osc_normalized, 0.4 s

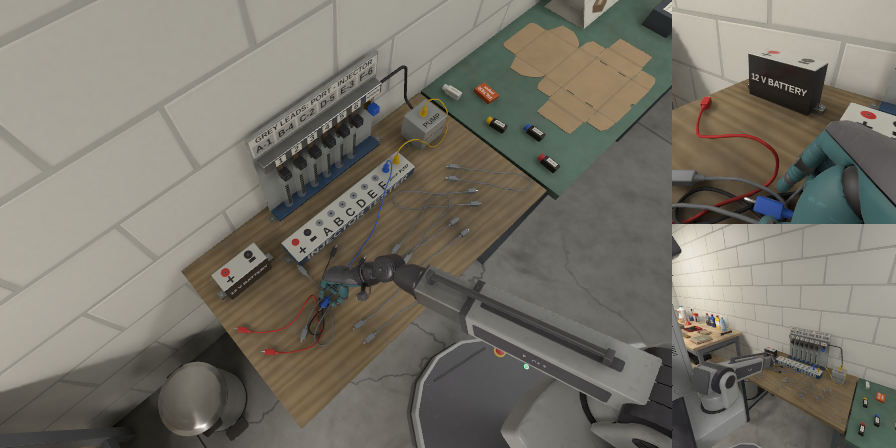R 585 381 817, -23 49 -84, 90 44 0, 10, tips 15 27 122, 15 68 123, 6 36 86, -8 32 78, -18 32 70. Base. Camera 305 491 1949, 38 -20 -90, -50 -87 -2

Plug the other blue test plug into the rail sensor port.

[-0.010, 0.016, -0.089, 0.000, 0.000, 0.000, 0.79, 0.000, 0.000, 0.000, 0.000, 0.000, 0.000, 0.000, 0.000, 0.000, 0.000, 0.000, 0.000, 0.000, 0.000, 0.000, 0.000, 0.000, 0.000]
